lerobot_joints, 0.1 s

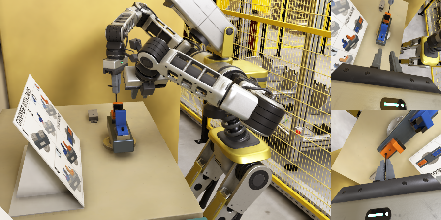R joints 134 34 -116 108 -56 81 100, 387 -123 181, 0 0 -100, 59 81 0, 4. L joints 115 71 -87 104 -40 84 -47, 377 210 272, 0 -70 -71, -100 0 0, 22. Torso joints 359. Base. Camera 607 1196 611, -28 -89 -36, -96 29 3
{"right_j1.pos": 133.6, "right_j2.pos": 33.5, "right_j3.pos": -116.3, "right_j4.pos": 108.1, "right_j5.pos": -56.2, "right_j6.pos": 80.6, "right_j7.pos": 99.6, "right_grip.pos": 4, "left_j1.pos": 114.7, "left_j2.pos": 71.0, "left_j3.pos": -86.9, "left_j4.pos": 104.4, "left_j5.pos": -40.3, "left_j6.pos": 83.9, "left_j7.pos": -47.4, "left_grip.pos": 20, "t1.pos": 359.2, "forward.pos": 0.0, "left.pos": 0.0, "turn_left.pos": 0.0}

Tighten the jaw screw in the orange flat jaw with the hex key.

{"right_j1.pos": 137.6, "right_j2.pos": 31.5, "right_j3.pos": -121.3, "right_j4.pos": 108.1, "right_j5.pos": -53.0, "right_j6.pos": 77.5, "right_j7.pos": 125.9, "right_grip.pos": 0, "left_j1.pos": 114.7, "left_j2.pos": 71.1, "left_j3.pos": -86.9, "left_j4.pos": 104.5, "left_j5.pos": -40.3, "left_j6.pos": 83.9, "left_j7.pos": -47.5, "left_grip.pos": 20, "t1.pos": 359.5, "forward.pos": 0.0, "left.pos": 0.0, "turn_left.pos": 0.0}
